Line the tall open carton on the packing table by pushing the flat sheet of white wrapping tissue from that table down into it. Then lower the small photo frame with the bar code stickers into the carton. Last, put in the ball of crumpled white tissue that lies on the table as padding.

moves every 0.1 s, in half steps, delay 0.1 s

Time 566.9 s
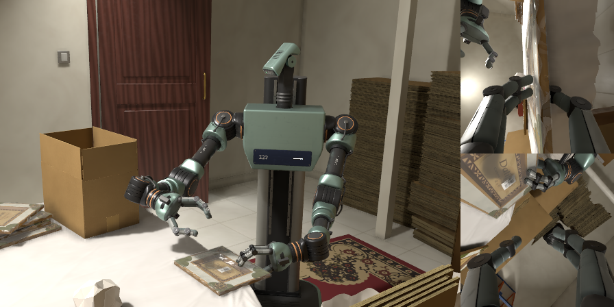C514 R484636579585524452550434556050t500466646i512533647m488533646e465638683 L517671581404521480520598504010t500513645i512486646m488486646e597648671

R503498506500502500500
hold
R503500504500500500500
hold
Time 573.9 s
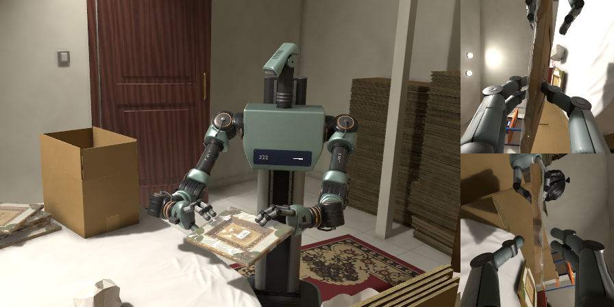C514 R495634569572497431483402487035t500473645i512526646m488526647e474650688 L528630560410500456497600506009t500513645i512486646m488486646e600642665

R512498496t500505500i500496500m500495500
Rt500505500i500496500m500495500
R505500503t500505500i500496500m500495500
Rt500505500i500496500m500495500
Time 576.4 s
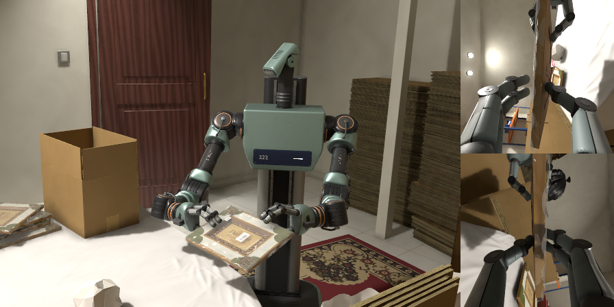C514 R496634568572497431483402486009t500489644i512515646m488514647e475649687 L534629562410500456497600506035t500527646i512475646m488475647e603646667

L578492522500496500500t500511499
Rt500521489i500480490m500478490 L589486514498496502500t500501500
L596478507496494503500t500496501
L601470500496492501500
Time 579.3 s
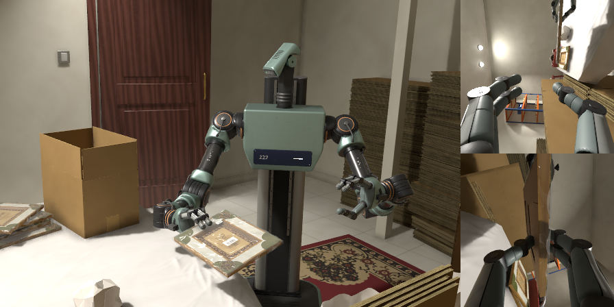C514 R486635560553479417473404507009t500489644i512515646m488514647e477651688 L583612568416498446498600499050t500534646i512467646m488467647e639651672

R462502475488534489500
R460500475491536491500
R460498473493536493500
R460496473497538494500
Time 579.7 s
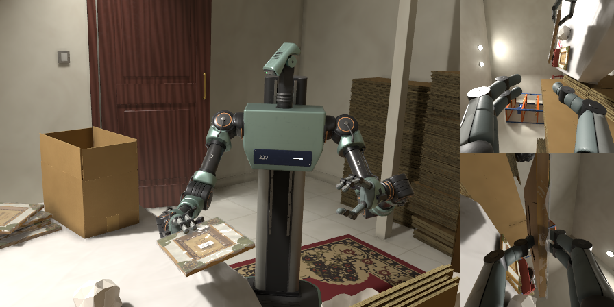C514 R477635554531472409470406519009t500489644i512515646m488514647e480651687 L583612568416498446498600499050t500534646i512467646m488467647e639651672

R458492473501538494500
R460490475506536497500
R463486477508536501500
R465482479510534503500
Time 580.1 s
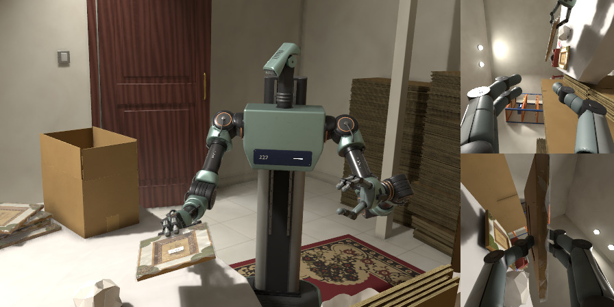C514 R466634546500476403476406523009t500489644i512515646m488514647e483649683 L583612568416498446498600499050t500534646i512467646m488467647e639651672

R467476482513534504500
R468474486517534506500
R469472492521530507500
R465466497523530507500
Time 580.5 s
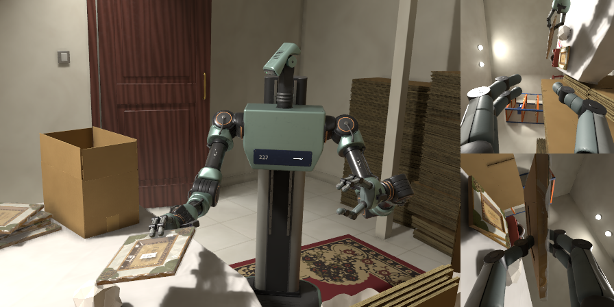C514 R459632540480487403483403516009t500489644i512515646m488514647e487644678 L583612568416498446498600499050t500534646i512467646m488467647e639651672

R462462501525528507500
R458460504527524504500
R454460506529520502500
R455462512530516500500
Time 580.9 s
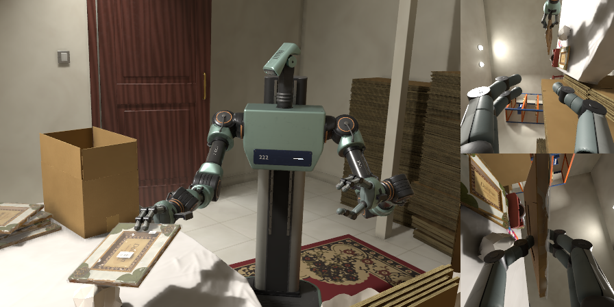C514 R447624539461509408488401495009t500489644i512515646m488514647e487636672 L583612568416498446498600499050t500534646i512467646m488467647e639651672

R458464516534510497500
R464466517536502495500
R470470520534494495500
R479476521526492496500
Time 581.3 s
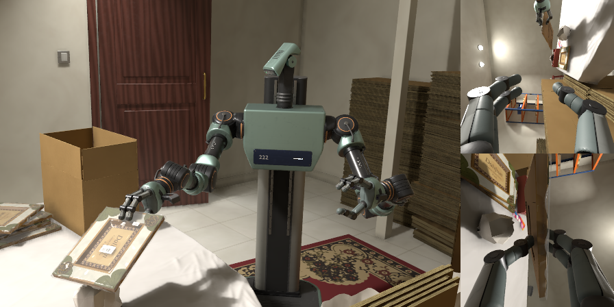C514 R440619541461532413485405472009t500489644i512515646m488514647e482625668 L583612568416498446498600499050t500534646i512467646m488467647e639651672

R487480520518492498500
R496486515510494499500
R501492510504498499500
hold
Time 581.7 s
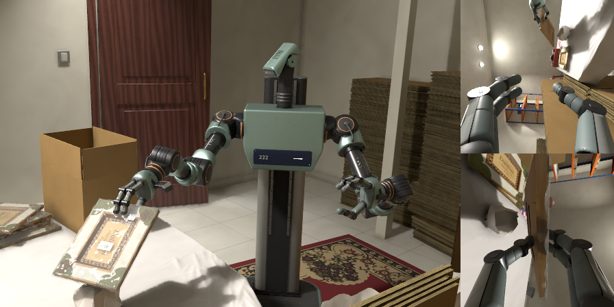C514 R438616543465541415485409462009t500489644i512515646m488514647e479621667 L583612568416498446498600499050t500534646i512467646m488467647e639651672

hold
Rt500519492i500479489
R503504506
R503510506
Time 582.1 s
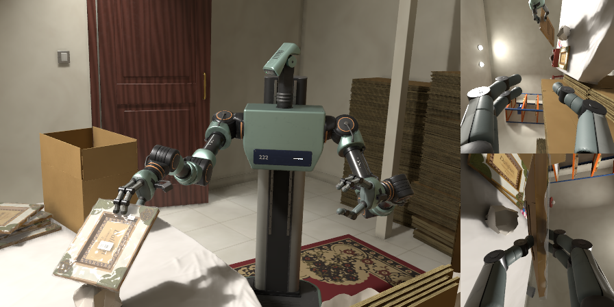C514 R437617543465541416485409462009t500488645i512514646m488513647e479621667 L583612568416498446498600499050t500534646i512467646m488467647e639651672

R501520506
R501528506
R499534506t500521490
R499538506498500500500
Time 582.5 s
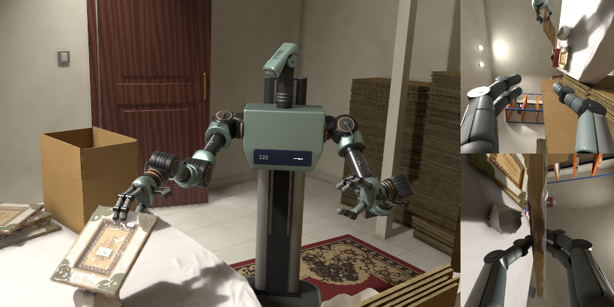C514 R437623543465541416485409462009t500487645i512514645m488513647e479623668 L583612568416498446498600499050t500534646i512467646m488467647e639651672

R501536508
R502528512
R504518518
R512508529
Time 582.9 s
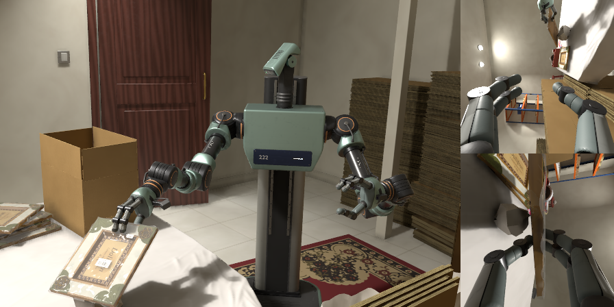C514 R437630545465540415484408463009t500487645i512513645m488513647e478628670 L583612568416498446498600499050t500534646i512467646m488467647e639651672

R517502538500500500500
R520500544502500500500
R521498548i500481491
R523498549502500500500
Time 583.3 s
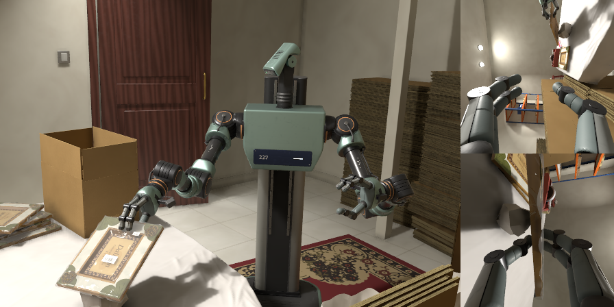C514 R440630553465541416484409462009t500487646i512513645m488513646e478637676 L583612568416498446498600499050t500534646i512467646m488467647e639651672

R523498551
R525496553502500500500
R523496551
R523496549502500500500
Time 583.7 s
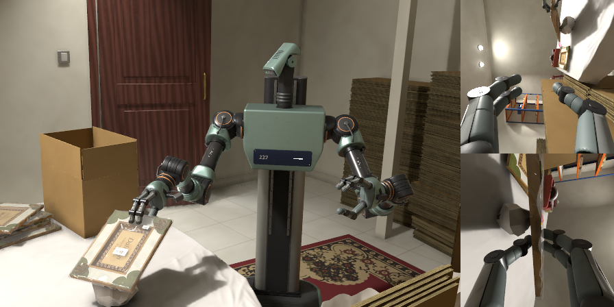C514 R444629564466543416484409461009t500487646i512513645m488513646e478645682 L583612568416498446498600499050t500534646i512467646m488467647e639651672

R523498549
R523498549502500500500
R523496549
R523496551502500500500
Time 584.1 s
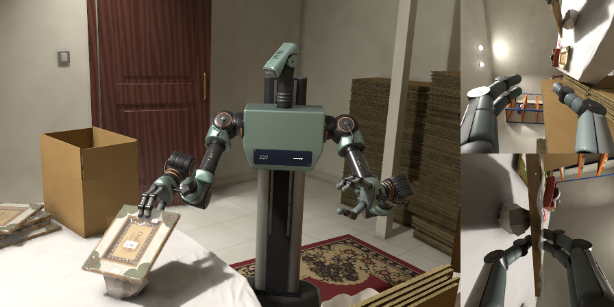C514 R449629574466544417483410459009t500487646i512513645m488513646e478651688 L583612568416498446498600499050t500534646i512467646m488467647e639651672

R523496551
R523496549502500500500
R523496547
R520498546502500500500
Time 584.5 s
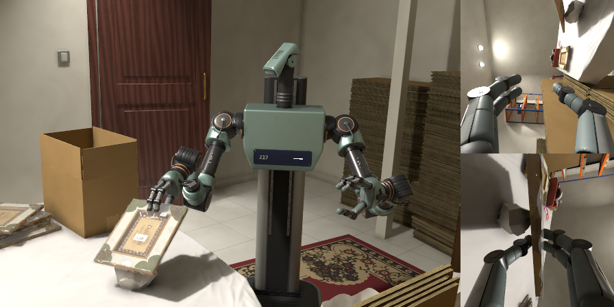C514 R453629585466545418483411458009t500487646i512513645m488513646e478656693 L583612568416498446498600499050t500534646i512467646m488467647e639650672

R518498540t500522489i500482492
R514498528
R510498517
R507498507
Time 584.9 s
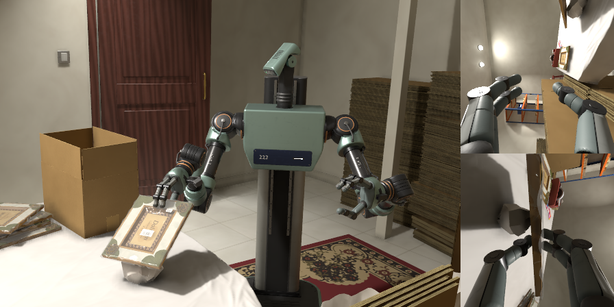C514 R455628591466546418482411458009t500487646i512513645m488513646e478658696 L583612568416498446498600499050t500534646i512467646m488467647e639650672

hold
hold
hold
R505496503 L505498503
R505486503e487478496 L505488503e478480485
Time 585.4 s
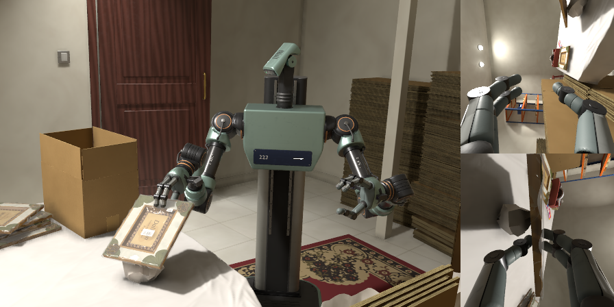C514 R456628591466546418482411457009t500487646i512513645m488513646e478658696 L583611568416498446498600500050t500534646i512467646m488467647e639650672

R504472501e487464496 L504476501e478464485
R503460504500500500500e487454496 L505464503e478454485
R503452504e487448492 L505454503e477450483
R504448501e486446490 L505450503e477446481
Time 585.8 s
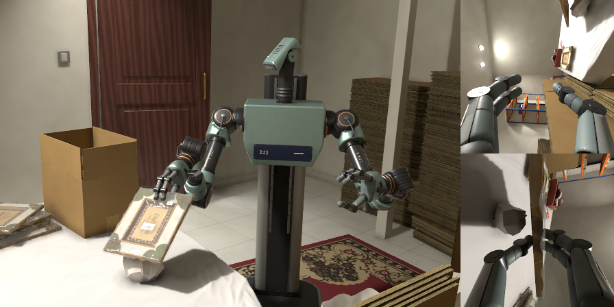C514 R455620591466547418482412457009t500487645i512514645m488513646e478650696 L583603568416498446498600499050t500534646i512467646m488467647e639643672

R504452501e489450493 L505454503e477448483
R505456503e489450495 L504458501e478450485
R505458503e488452498 L504462501e478450485
R505460503e488452498 L505462503e478452485
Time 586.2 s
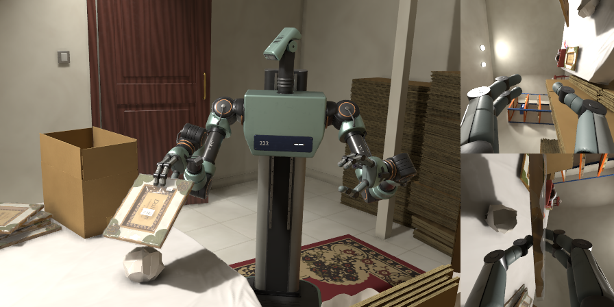C514 R456610591466547418482412457009t500487645i512514645m488513646e478641695 L583594568416498446498600499050t500534646i512467646m488467647e639633671

R504460501e488452498 L505462503e478452485
R504458501e487452496 L505460503e478450485
R505458503e487452496 L505460503e477450483
R505458503e487452496 L505458503e475450483
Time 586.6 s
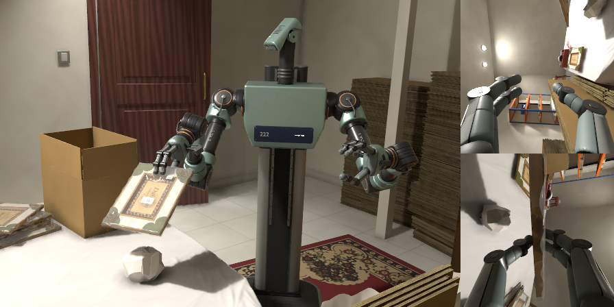C514 R456600591466547418482412457009t500487645i512514645m488513646e478632695 L583583568416498446498600499050t500534646i512467646m488467647e639624672

R505460503e487452496 L505462503e475452483
R504460501e487452496 L506464503e476452485
R504466501e488454500 L506468503e476452487
R505478503e488464504 L505480503e474460487
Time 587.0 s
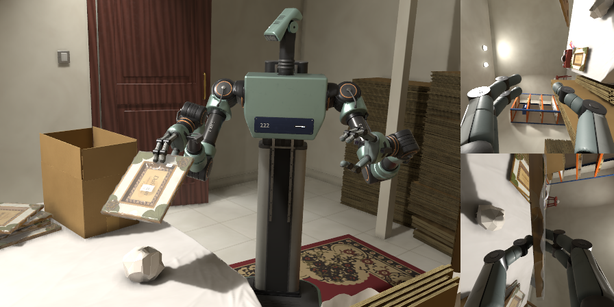C514 R455592591466547418482412457009t500487645i512514645m488513646e478623696 L583576568416498446498600499050t500534646i512467646m488467647e640616672

L505494503
L504500501
R504498501
hold
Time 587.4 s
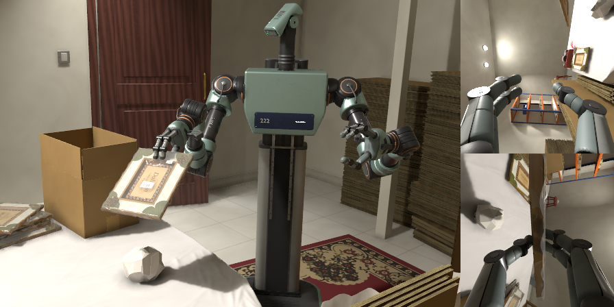C514 R455592591466547418482412457009t500487645i512514645m488513646e478622697 L583575568416498446498600499050t500534646i512467646m488467647e639614672

hold
R500492516497498494500
R496488531498494488500
R490484548502492482500
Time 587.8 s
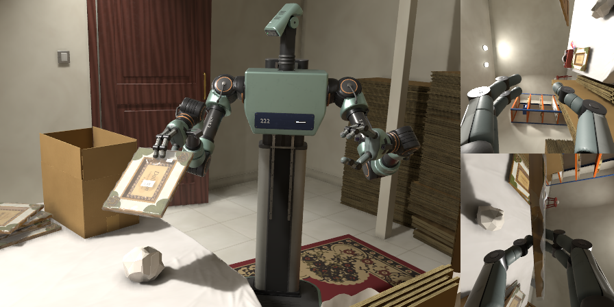C514 R455591595472549417477413456009t500487645i512514645m488513646e472621699 L583575568416498446498600499050t500534646i512467646m488467647e639614672

R491480564505492475500
R492472576508492473500
R495466583514492472500
R496458585517496477500
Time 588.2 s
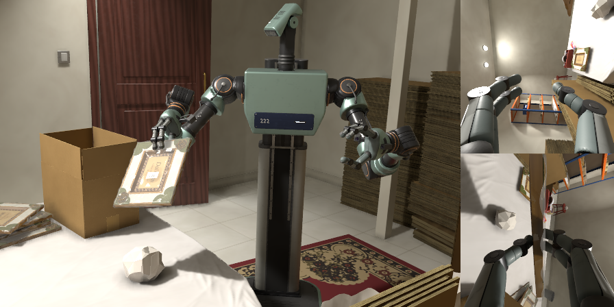C514 R453585612487560421463423448009t500487645i512514645m488513646e445607712 L583575568416498446498600499050t500534646i512467646m488467647e639614672

R490448588518502485500
R481440583514506498500
R472438577510508511500
R465434567505510520500
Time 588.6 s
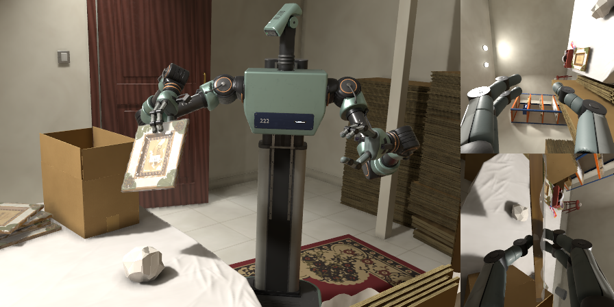C514 R449575626484567428461428442009t500487645i512514645m488513646e426580727 L583575568416498446498600499050t500534646i512467646m488467647e639614672

R460436558502510526500
R460442550502510528500
R466446543500510526500e496446527
R463444541500512528500e501434536
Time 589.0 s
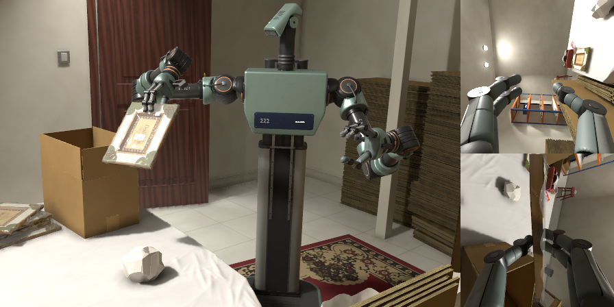C514 R438560638463562431473422444009t500487645i512514645m488513646e422559739 L583575568416498446498600499050t500534646i512467646m488467647e639614672

R462438544500514530500e503434540
R460430546498514529500e509430537
R458428546498516527500e516418544
R456426546499520524500e527408547
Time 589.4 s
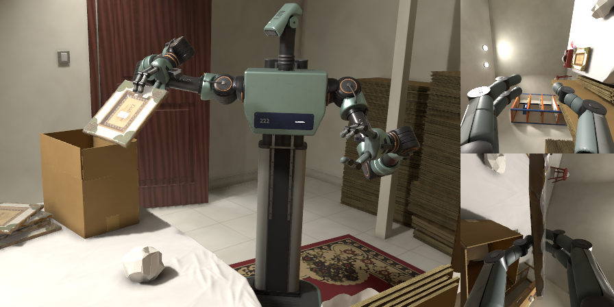C514 R429547645445553436482417447009t500487645i512514645m488513646e424541750 L583575568416498446498600499050t500534646i512467646m488467647e639614672

R452424547499524520500e534410540
R452432547502526512500t500523488i500483492
R448442550505528503500
R448450548508530497500
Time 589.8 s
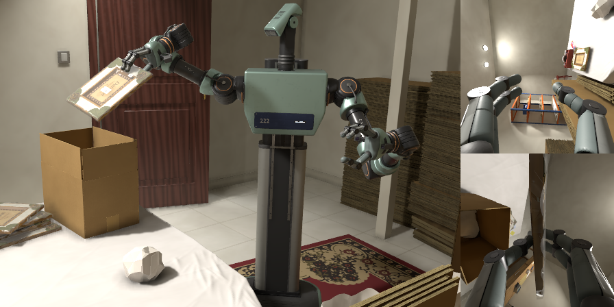C514 R417532656429549450480417448009t500487645i512514645m488513646e433522760 L583575568416498446498600499050t500534646i512467646m488467647e639614672

R453462543509528489500
R463470537508528483500
R470478530507526479500
R477486523509526477500
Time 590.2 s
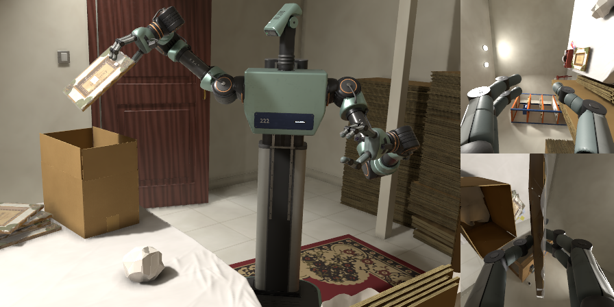C514 R407526664427561469459425449009t500487645i512514645m488513647e443508762 L583575568416498446498600499050t500534646i512467646m488467647e639614672

R480490519509526477500
R484494514509526477500
R487498512509526479500
R489504508509526481500
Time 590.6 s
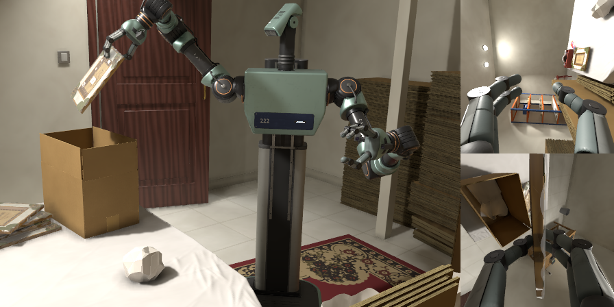C514 R402525667436576488436438455009t500487645i512514645m488513647e450499755 L583575568416498446498600499050t500534646i512467646m488467647e639614672

R490512503512526482500
R492524499512526482500
R492536497512522484500
R494542497511516488500
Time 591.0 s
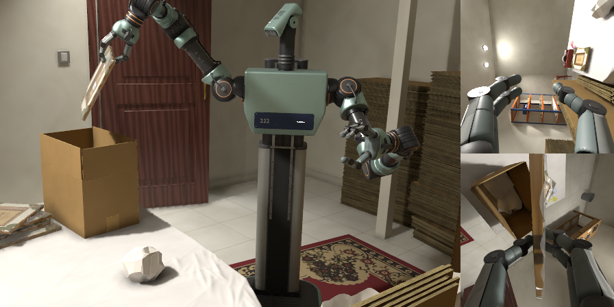C514 R399531666447585508419453464009t500487645i512514645m488513647e451496743 L583575568416498446498600499050t500534646i512467646m488467647e639614672

R496538501509512495500
R498524502506506497500
R505510503
hold
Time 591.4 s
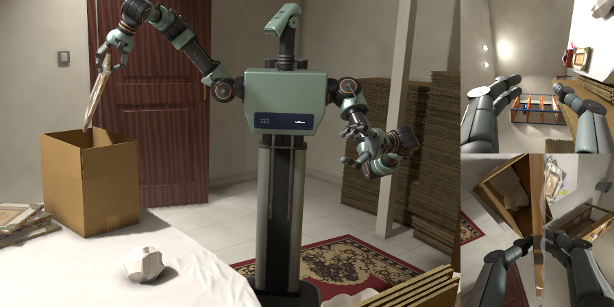C514 R398536666450585513417457465009t500487645i512514645m488513647e450497738 L583575568416498446498600499050t500534646i512467646m488467647e639614672

hold
R505498505
hold
hold
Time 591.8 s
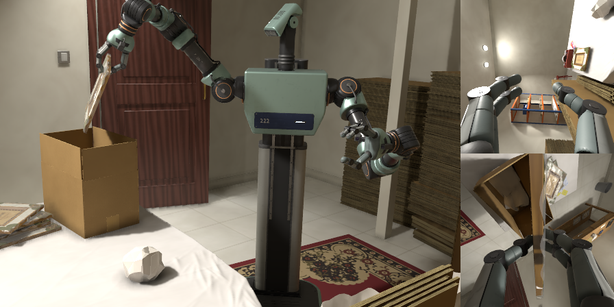C514 R398536666450585513417456465009t500487645i512514645m488513647e450497739 L583575568416498446498600499050t500534646i512467646m488467647e639614672

R505500507
hold
hold
hold
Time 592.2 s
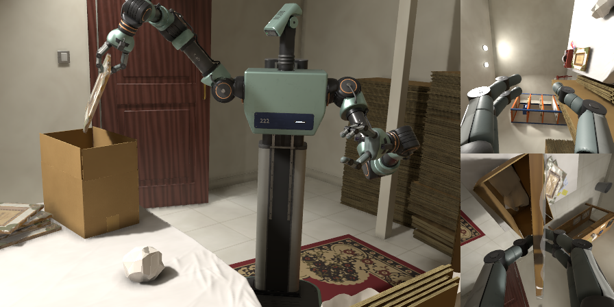C514 R398536666450585513417456465009t500487645i512514645m488513647e450497739 L583575568416498446498600499050t500534646i512467646m488467647e639614672

R505514503504502499500
R504528501506504499500
R502546500510506499500
R498560500510508501500
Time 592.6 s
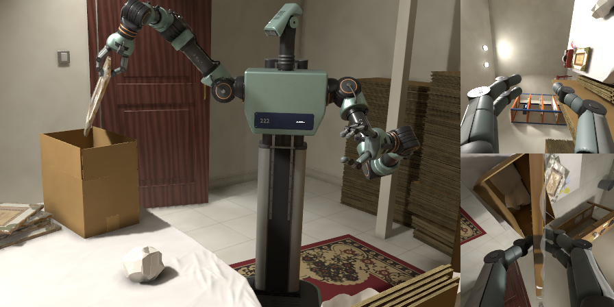C514 R398541666451585518416459466009t500487645i512514645m488513647e448498736 L583575568416498446498600499050t500534646i512467646m488467647e639614672

R494570501510510501500
R492574503508514501500
R490574503506516501500
R487570506505518503500
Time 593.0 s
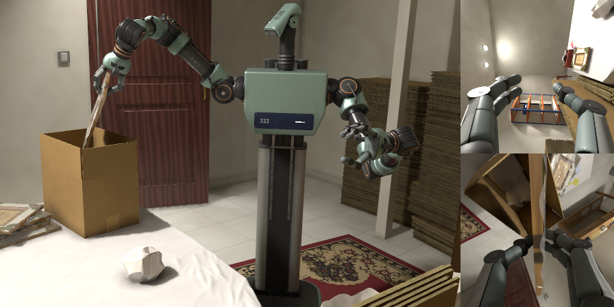C514 R395559665453583530412460473009t500487645i512514645m488513647e444503730 L583575568416498446498600499050t500534646i512467646m488467647e639614672

R485572506501520506500
R485572506499520506500
R483572508499520506500
R481572511499520506500
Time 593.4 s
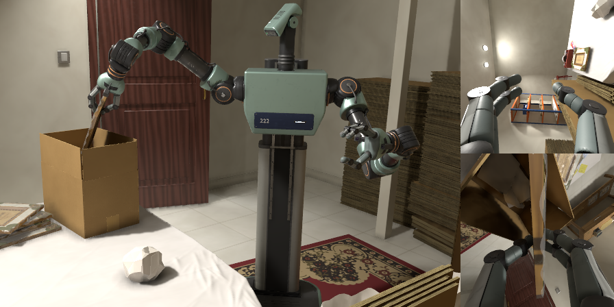C514 R391573665454581536411457485009t500487645i512514645m488513647e439510724 L583575568416498446498600499050t500534646i512467646m488467647e639614672

R482570513497520508500
R482568515495522509500
R480570519493524509500
R481566523493524511500
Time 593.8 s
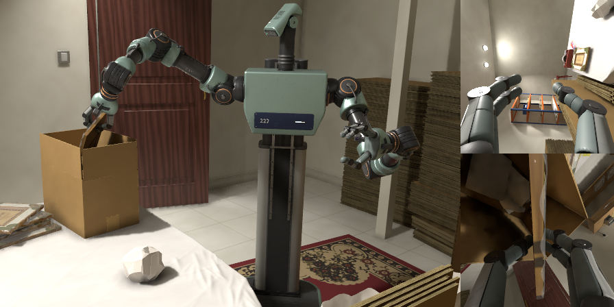C514 R386589667456580540413451501009t500487645i512514645m488513647e435517720 L583575568416498446498600499050t500534646i512467646m488467647e639614672

R481564527491526511500
R480560531487528512500
R480556533486530512500
R483552535486530512500
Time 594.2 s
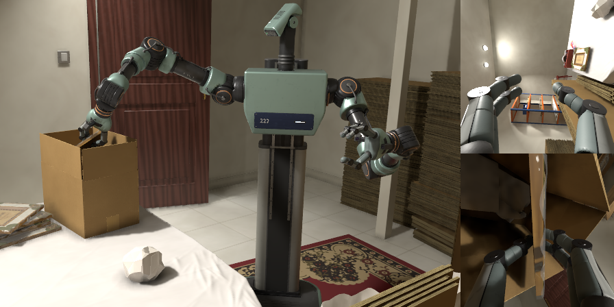C514 R380605672458580542421445527009t500487645i512514645m488513647e431525720 L583575568416498446498600499050t500534646i512467646m488467647e640614672

R487544534486528512500
R489540536483530510500
R491534536485526508500
R490530534487522508500
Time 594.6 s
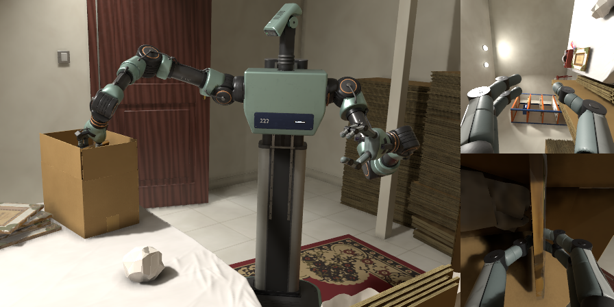C514 R376613676460582541432444547009t500487645i512514645m488513646e427532724 L583575568416498446498600499050t500534646i512467646m488467647e640614672

R494526531491518505500i500484493
R496526531493516505500
R496526531492512503500
R496526531494508501500
